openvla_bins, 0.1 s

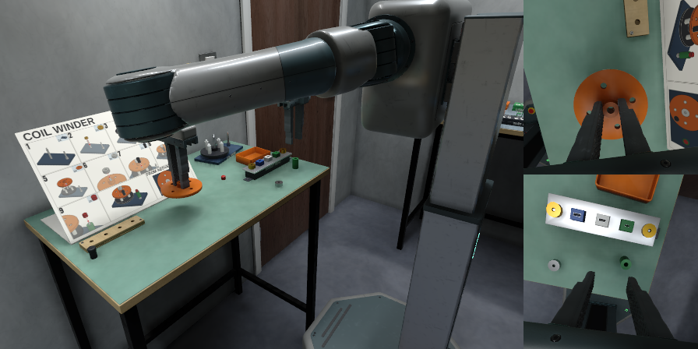R 108 -123 1168, 3 90 43, 59 -36 72, 48. L -221 21 948, 3 91 42, -78 -24 58, 23. Base. Camera 514, -3 -90 -43

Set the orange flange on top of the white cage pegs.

128 128 128 128 128 128 96 132 118 143 128 147 137 1 128 128 128
